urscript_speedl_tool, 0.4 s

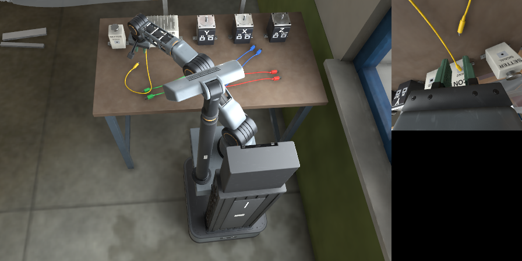R -225 1199 1040, -9 98 19, -98 -12 15, 26. Base. Camera 2163, 2 89 45, 100 -3 0

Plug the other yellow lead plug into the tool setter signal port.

speedl(in_tool([0.140, 0.056, 0.086, 0.37, -0.06, 0.63]), a=5)
rq_move(162)
set_base([0.000, 0.000, 0.000])
